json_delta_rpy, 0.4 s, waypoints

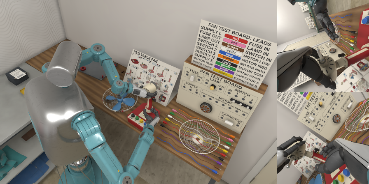R 479 -146 188, 20 98 0, 93 -19 -31, 37, tips 14 21 124, 21 73 125, 4 72 126. L 533 -63 269, 87 27 -42, -30 95 -1, 90, tips 15 6 125, 21 -99 125, 4 -99 125. Base. Camera -113 -853 1281, 41 57 -71, 83 -56 2

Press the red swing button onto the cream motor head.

{"right": {"grip": 0.39, "thumb": {"thumb_x": 0.4, "thumb_y": -0.2, "thumb_z": 0.7}, "index": {"index_x": 0.0, "index_y": -0.1, "index_z": 0.0}, "middle": {"middle_x": -0.4, "middle_y": -0.1, "middle_z": 0.2}}, "left": {"position": {"x": -52.0, "y": -15.7, "z": 25.4}, "thumb": {"thumb_x": -0.2, "thumb_y": 0.0, "thumb_z": 0.0}, "index": {"index_x": -0.1, "index_y": 0.1, "index_z": 0.0}, "middle": {"middle_x": -0.1, "middle_y": -0.1, "middle_z": -0.1}}}
